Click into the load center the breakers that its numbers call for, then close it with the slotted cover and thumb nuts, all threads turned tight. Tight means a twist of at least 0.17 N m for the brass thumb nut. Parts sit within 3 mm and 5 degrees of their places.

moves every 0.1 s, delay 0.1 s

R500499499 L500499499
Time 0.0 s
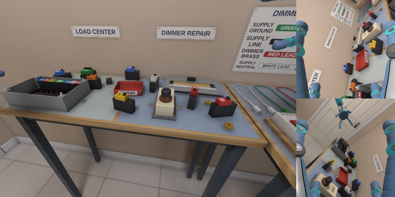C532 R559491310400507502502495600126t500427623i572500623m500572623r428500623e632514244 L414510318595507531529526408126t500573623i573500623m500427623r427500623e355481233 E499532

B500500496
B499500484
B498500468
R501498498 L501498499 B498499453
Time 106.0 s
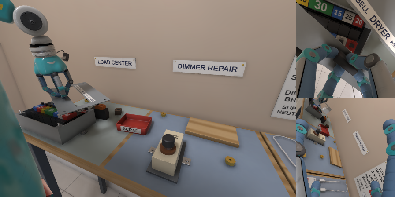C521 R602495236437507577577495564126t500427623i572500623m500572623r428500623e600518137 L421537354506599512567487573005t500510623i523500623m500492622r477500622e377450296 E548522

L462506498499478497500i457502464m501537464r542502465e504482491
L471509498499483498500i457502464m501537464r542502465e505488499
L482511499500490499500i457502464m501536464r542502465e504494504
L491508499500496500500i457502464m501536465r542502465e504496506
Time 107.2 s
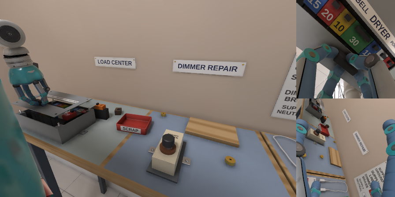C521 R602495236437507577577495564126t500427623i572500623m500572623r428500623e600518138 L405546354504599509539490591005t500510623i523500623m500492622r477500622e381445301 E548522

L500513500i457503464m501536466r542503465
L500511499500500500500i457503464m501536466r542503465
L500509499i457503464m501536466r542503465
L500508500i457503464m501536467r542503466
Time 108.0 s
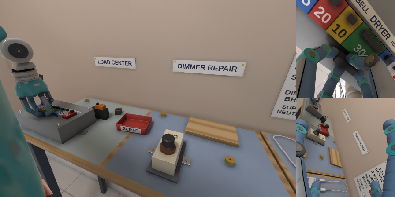C521 R602495236437507577577495564126t500427623i572500623m500572623r428500623e600518138 L405555354503600508540492591005t500510623i523500623m500491622r477500622e383446307 E548522

Lt501469473i457503464m501536467r542503466
L500500500500500500500t500482488i473502486m501521486r525502486
Lt500499500i499500500m500501500r501500500
Lt500502500i501500500m500499500r499500500
Lt500503500i502500500m500498500r498500500
L500501501t500504500i503500500m500498500r497500500
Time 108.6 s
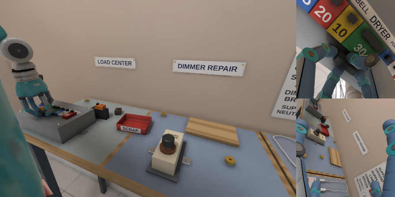C521 R602495236437507577577495564126t500427623i572500623m500572623r428500623e600518138 L405555354503600508540492592009t500511623i526500623m500488623r474500623e384446307 E548522

Lt500514500i507500500m500489500r493500500
Lt500521501i511500500m500482500r489500500
Lt500524501i507500500m500484500r493500500
Lt500524503i503500500m500487501
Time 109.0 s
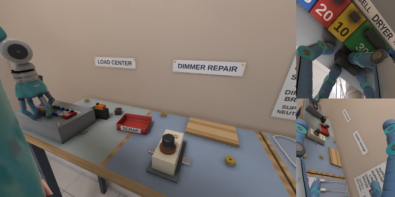C521 R602495236437507577577495564126t500427623i572500623m500572623r428500623e600518138 L404555353502600507539492592029t500517619i534500623m500475623r466500623e384446307 E548522

Lt500524504i498500500m500495501r501500501
L503496505t500523505i495500500m500499500r504500500
L505488505t500524505i494500500m500501500r506500500
L511481502t500514504e496498490
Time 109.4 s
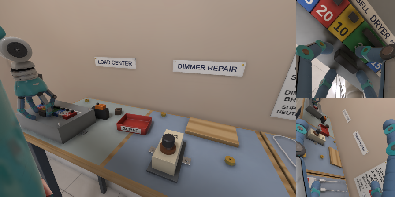C521 R602495236437507577577495564126t500427623i572500623m500572623r428500623e600518138 L405553354503600508540492591054t500538622i531500623m500471623r468500623e383446305 E548522

L522474498t500496502e496498490
L534476496t500489501r502500500e500498498
L544484496499500501500t500489499e505501511
L550493496t500493499e509505521
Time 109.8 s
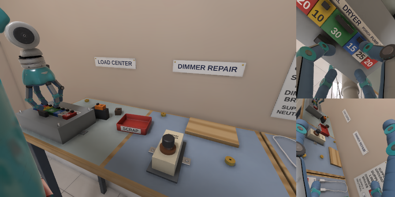C521 R602495236437507577577495564126t500427623i572500623m500572623r428500623e600518138 L419544353502600507540492592047t500532624i528500623m500471623r472500623e383445305 E548522

L553498497
L552500496
L552500495499499500500
L553500496
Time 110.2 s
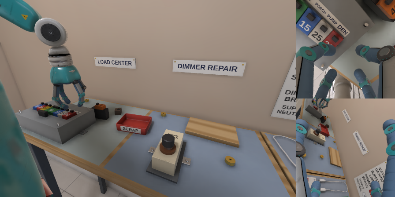C521 R602495236437507577577495564126t500427623i572500623m500572623r428500623e600518138 L442544351502600506539494592044t500529623i528500623m500471623r472500623e390449318 E548522

L553501496
L552501496
L552500496
L552500496499499500500
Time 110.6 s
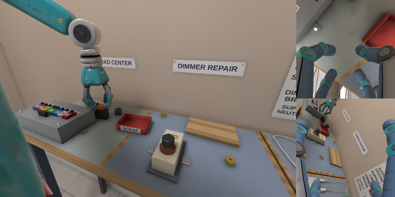C521 R602495236437507577577495564126t500427623i572500623m500572623r428500623e600518138 L465545349502600506539494592044t500528623i528500623m500471623r472500623e403454333 E548522

L552500495
L552500492e545509525
L552500488
L549500484499500500500
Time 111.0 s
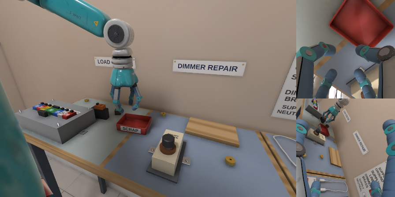C521 R602495236437507577577495564126t500427623i572500623m500572623r428500623e600518137 L488545346501600505538495592044t500528623i528500623m500471623r472500623e423459344 E548522

L547501479
L545501473
L541501468500499500500
L538500464499499500500e547505503
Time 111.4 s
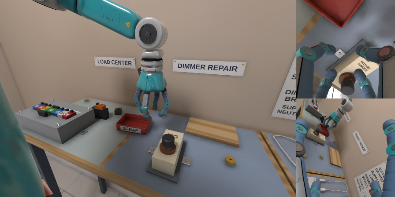C521 R602495236437507577577495564126t500427623i572500623m500572623r428500623e600518137 L508546334501600503538497593044t500528623i528500623m500471623r472500623e443464349 E548522

L536500462e547505500
L534500461
L533500460
L534500459499500500500
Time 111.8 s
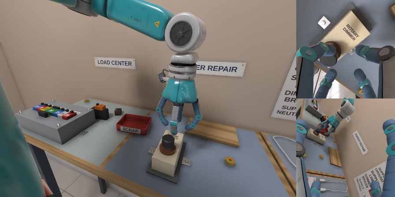C521 R602496236437507577577495564126t500427623i572500623m500572623r428500623e600518137 L524547318500600503538498593044t500528623i528500623m500471623r472500623e464467348 E548522

L534500460
L534501459499499500500e546507484
L533501460e545505481
L533504460499500500500
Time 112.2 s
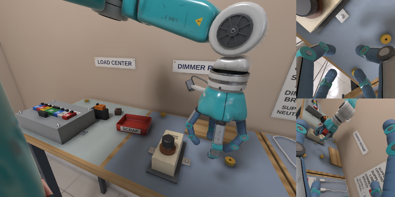C521 R602496236437507577577495564126t500427623i572500623m500572623r428500623e600518137 L539548300500600501536499593044t500528623i528500623m500471623r472500623e484471341 E548522

L532508462499500500500
L528514467
L521521474
L513523484
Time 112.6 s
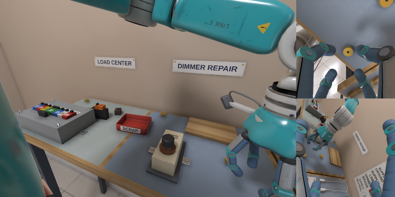C521 R602495236437507577577495564126t500427623i572500623m500572623r428500623e600518138 L551554286499600500536500593044t500528623i528500623m500471623r472500623e499477330 E548522

L506520492
L501513497
hold
hold
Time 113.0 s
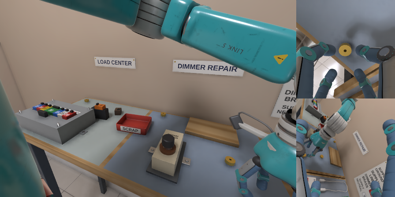C521 R602495236437507577577495564126t500427623i572500623m500572623r428500623e600518137 L553561284500600500537500593044t500528623i528500623m500471623r472500623e502482328 E548522

hold
L499505500
L499512500
L499518499
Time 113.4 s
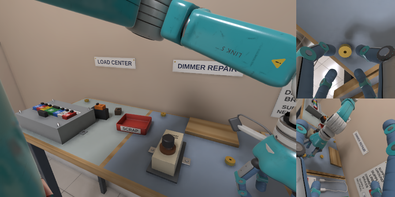C521 R602495236437507577577495564126t500427623i572500623m500572623r428500623e600518138 L553563284500600500536500593044t500528623i528500623m500471623r472500623e502483328 E548522

L499519499
L499517499
L499513499
L499506500
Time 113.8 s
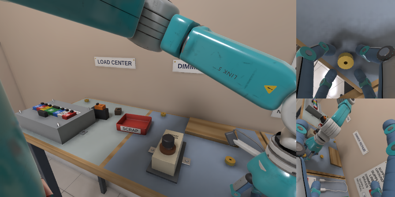C521 R602495236437507577577495564126t500427623i572500623m500572623r428500623e600518138 L553571283500600500537500593044t500528623i528500623m500471623r472500623e502488326 E548522

hold
hold
Lt500491500i492500500m500508500r508500500
Lt500488500i488500500m500512500r512500500
